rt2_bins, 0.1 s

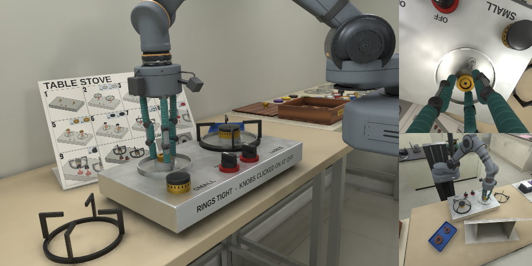R 483 344 106, 0 0 -100, -88 47 0, 37. Camera -94 811 356, 68 -69 -27, -72 -69 -5

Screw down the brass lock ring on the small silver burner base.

0 128 128 128 128 128 171 181
